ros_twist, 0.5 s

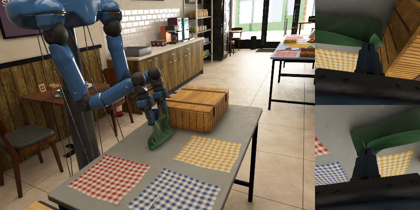R 486 -62 944, 25 0 -97, 0 100 0, 2. L 480 103 937, 24 0 -97, 0 100 0, 2. Base. Camera 1115 -1030 1451, -49 80 -34, 87 49 -7

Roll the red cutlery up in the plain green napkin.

right_twist: {linear: {x: 0.060, y: -0.001, z: -0.011}, angular: {x: -0.01, y: 0.11, z: 0.00}}
right_gripper: {position: 0.000}
left_twist: {linear: {x: 0.050, y: 0.000, z: -0.013}, angular: {x: 0.00, y: 0.10, z: 0.00}}
left_gripper: {position: 0.000}
cmd_vel: {linear: {x: 0.000, y: 0.000}, angular: {z: 0.000}}
